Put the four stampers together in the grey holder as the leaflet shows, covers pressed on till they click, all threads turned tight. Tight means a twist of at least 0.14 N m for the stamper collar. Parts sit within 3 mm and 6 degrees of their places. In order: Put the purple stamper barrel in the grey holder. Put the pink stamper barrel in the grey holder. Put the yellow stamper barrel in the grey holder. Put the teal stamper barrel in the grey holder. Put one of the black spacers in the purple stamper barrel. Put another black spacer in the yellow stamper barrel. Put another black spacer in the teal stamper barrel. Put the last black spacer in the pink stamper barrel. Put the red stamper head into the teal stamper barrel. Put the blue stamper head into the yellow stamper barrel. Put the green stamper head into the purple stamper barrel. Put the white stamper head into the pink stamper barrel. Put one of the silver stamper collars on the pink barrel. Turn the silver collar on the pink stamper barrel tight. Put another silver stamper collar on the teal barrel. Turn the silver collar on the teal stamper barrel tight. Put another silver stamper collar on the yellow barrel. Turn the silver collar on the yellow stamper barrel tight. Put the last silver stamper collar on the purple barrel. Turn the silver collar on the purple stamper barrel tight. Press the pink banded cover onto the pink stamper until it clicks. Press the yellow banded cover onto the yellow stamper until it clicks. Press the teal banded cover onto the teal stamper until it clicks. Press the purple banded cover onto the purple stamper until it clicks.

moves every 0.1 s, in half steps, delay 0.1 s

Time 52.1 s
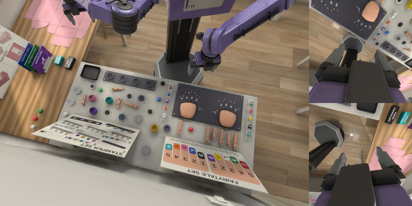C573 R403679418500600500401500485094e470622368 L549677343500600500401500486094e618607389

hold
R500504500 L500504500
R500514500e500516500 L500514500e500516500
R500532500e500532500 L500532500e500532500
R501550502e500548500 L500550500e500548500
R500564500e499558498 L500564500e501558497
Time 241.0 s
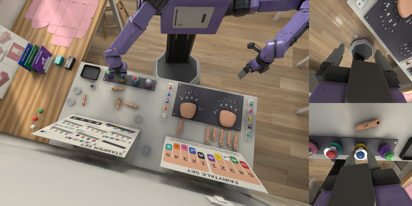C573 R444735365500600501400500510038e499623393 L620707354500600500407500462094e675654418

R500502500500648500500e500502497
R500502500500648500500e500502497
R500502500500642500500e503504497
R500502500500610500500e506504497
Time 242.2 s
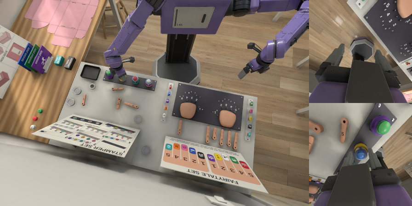C573 R445735365500600500435500576047e495620395 L620707354500600500407500462094e675654418

R500500500500374500500e470484515
R500500500500372500500e480490511
R500500500500374500500e494496503
R500500500500374500500e499498501
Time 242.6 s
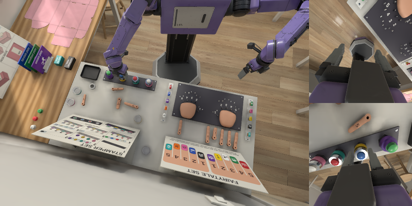C573 R445735365500600500401500516047e491618397 L620708354500600500407500462094e675654418

R500500500500374500500e499498501
R500500500500372500500e499498501
R500498500500378500500e503500500
R500498500500410500500
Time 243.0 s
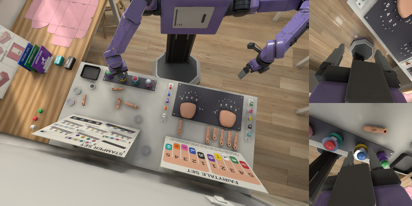C573 R445735365500600500410500457047e491617397 L620707354500600500407500462094e675654418

hold
hold
hold
hold
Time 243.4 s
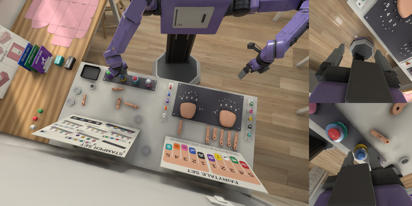C573 R445735365500600500427500432047e491617397 L620707354500600500407500462094e675654418

hold
R500500500500500500460
R500500500500500500460
R500500500500500500462
hold
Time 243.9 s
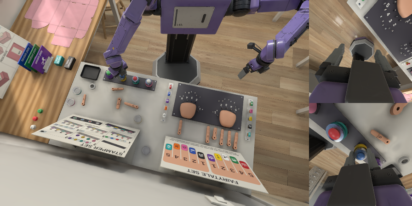C573 R445735365500600500427500432038e491617397 L620707354500600500407500462094e675654418

R499502501500520500500
R499502501500556500500
R499502501500590500500
R500502500500610500500e557536472
R500502500501618501500e544530479
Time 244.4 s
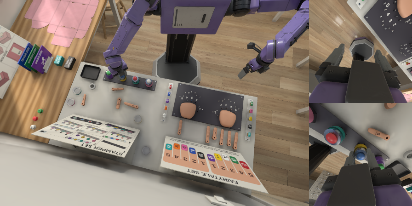C573 R445735365501600500414500450038e494619395 L620707354500600500407500462094e675654418

R500502500501622501500e523516489
R500502500501624501500e506504497
R501502501500626500500e499500499
R501502501500624500500e503504497
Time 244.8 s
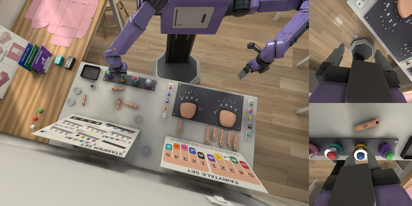C573 R444735365500600500402500520038e499622393 L620707354500600500407500462094e675654418

R501502501500620500500e504504496
R500502500500608500500e501502499
R500500500500594500500e500502497
R500500500499572499500e500500500
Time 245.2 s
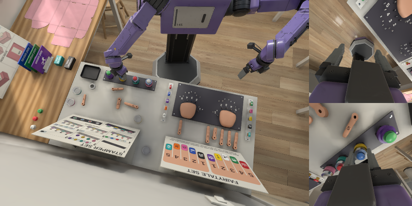C573 R445735365500600501427499569039e500623392 L620707354500600500407500462094e675654418

R500500500
R500500500500524500500
hold
R500500500500506500500
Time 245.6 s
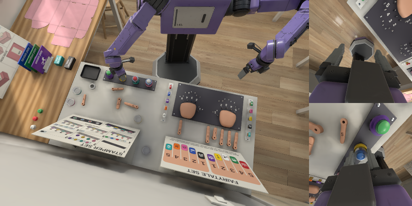C573 R445735365500600500451500587038e500623392 L620707354500600500407500462094e675654418

hold
R500500500500504500517
hold
R500500500500502500500
